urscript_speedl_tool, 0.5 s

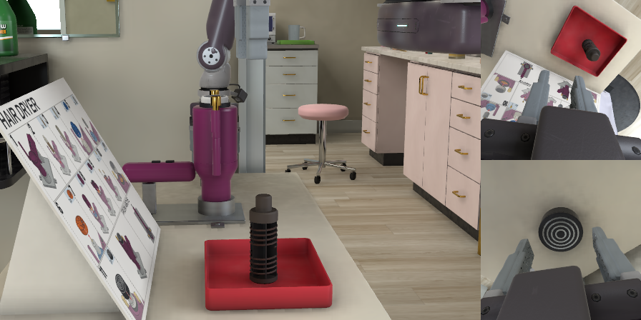R -57 303 1505, 0 100 0, -88 0 47, 78. L 15 48 1024, 0 100 0, 36 0 -93, 30. Base. Camera 361, 0 20 98, 100 0 0

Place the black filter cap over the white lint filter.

speedl(in_tool([0.000, 0.000, 0.066, 0.00, 0.00, 0.00]), a=5) # right
rq_move(44) # right
speedl(in_tool([0.000, 0.000, 0.000, 0.00, 0.00, 0.00]), a=5) # left
rq_move(173) # left
set_base([0.000, 0.000, 0.000])
